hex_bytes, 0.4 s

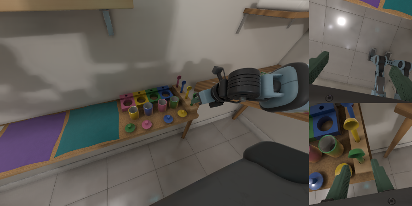R 205 339 348, -19 81 55, 95 0 32, 38. L -400 199 -11, 0 100 0, 94 0 35, 110. Base. Head -20 46. Camera 439, 0 72 70, 100 0 0

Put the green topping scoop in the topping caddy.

8368079C38107FF7EBA71800800800800800800000800800800800800
